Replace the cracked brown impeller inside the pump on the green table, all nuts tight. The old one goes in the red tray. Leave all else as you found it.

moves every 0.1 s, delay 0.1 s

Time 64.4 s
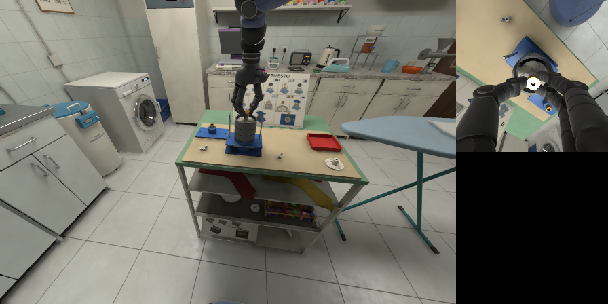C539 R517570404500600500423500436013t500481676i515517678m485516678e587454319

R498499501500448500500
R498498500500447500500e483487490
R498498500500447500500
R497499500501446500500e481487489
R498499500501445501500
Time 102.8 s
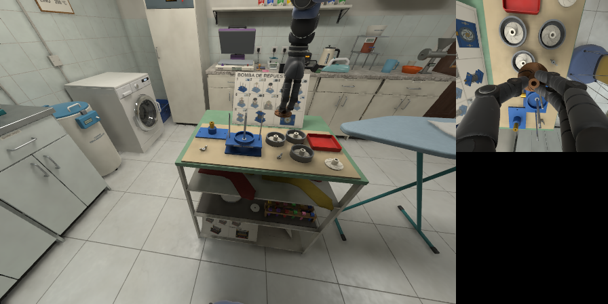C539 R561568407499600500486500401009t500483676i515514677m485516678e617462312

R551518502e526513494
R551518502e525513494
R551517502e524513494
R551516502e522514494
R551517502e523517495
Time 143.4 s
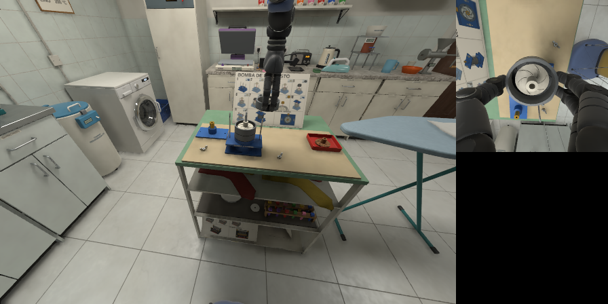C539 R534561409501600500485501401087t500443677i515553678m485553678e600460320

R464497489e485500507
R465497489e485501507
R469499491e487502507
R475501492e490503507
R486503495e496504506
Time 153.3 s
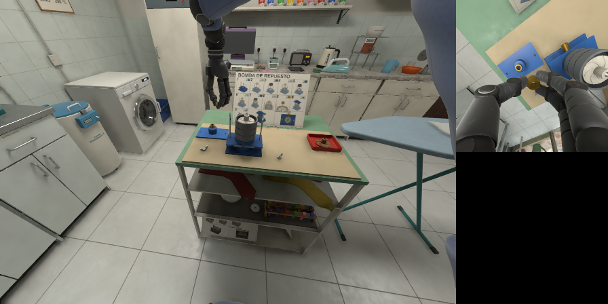C539 R493567422500600500586500449012t500482676i515516678m485516678e555455326

R540484468499455500500e524470463
R536485471500455500500e519473464
R532487474500455500500e512476466
R525490478499455500500e504481471
R520494482499455499500e499485476
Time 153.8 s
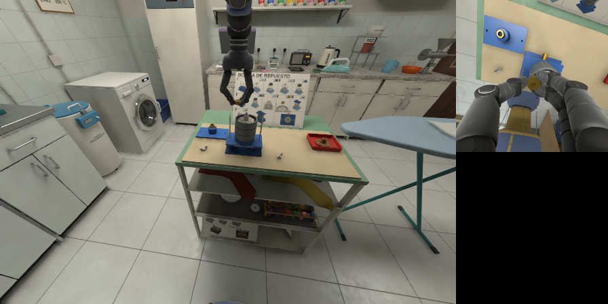C539 R510560409500600501597500522012t500482676i515516678m485516678e564439305

R516502487499455499500e500492486
R511510491499458500500e506499498
R505515495499470500500e511505508
R502514498500485500500e513509514
R499508499e508507511
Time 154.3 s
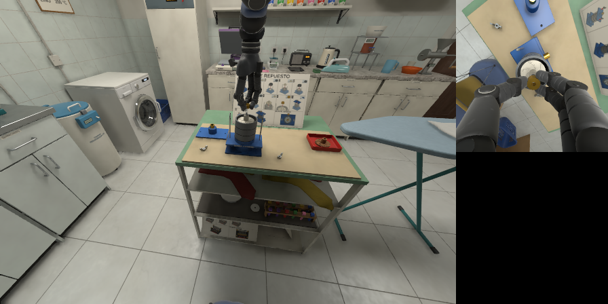C539 R517565404500600500561500579012t500482676i515516678m485516678e567439304

R498501498500499499500e502504506
R498498498e500502503
Re500502503
R499499500500500500500
hold
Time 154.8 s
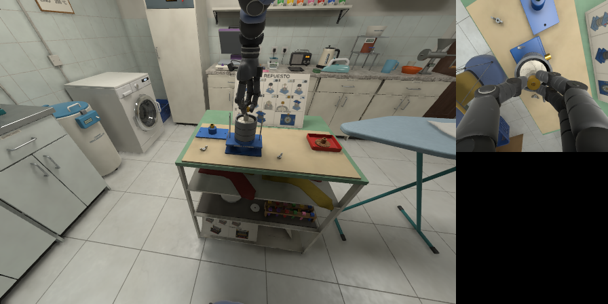C539 R517566403500600500559500581012t500482676i515516678m485516678e568439305

hold
R496498501
R494498502e502505508
R495499502
hold
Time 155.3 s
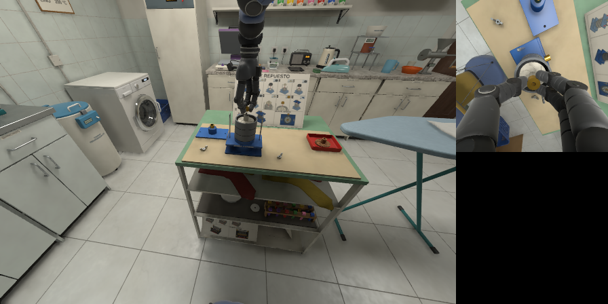C539 R515566404500600500559500581012t500482676i515516678m485516678e568440306

hold
hold
R501498496
R503498494e511503502
hold
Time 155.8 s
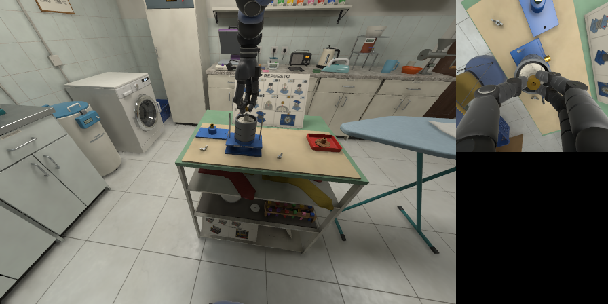C539 R516566404500600500559500581012t500482676i515516678m485516678e570441306

R500499498
hold
hold
hold
hold
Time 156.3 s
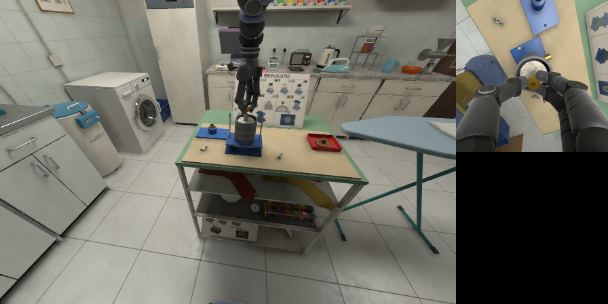C539 R516566403500600500559500581012t500482676i515516678m485516678e571441306

R500501499e505505506
R500503499e509507509
R500505500e509508510
R499504500e508508510
R498504499e508509510
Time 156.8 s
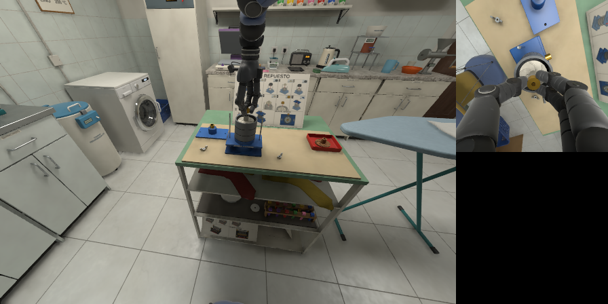C539 R517568403500600500559500581012t500482676i515516678m485516678e575443309

R499503499e508508509
R499503499e508508509
R499501499e508507508
hold
R499499499t500511496i500493498m500490496
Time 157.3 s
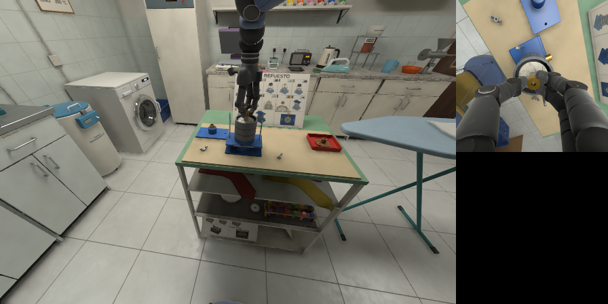C539 R517570403500600500559500581012t500482676i515516678m485516678e578446312

Rt500512495i500492497m500489495
Rt500509497i500494498m500491497
R499499499500504500500
R499499499500522500500e514513513
R498499499500541500500
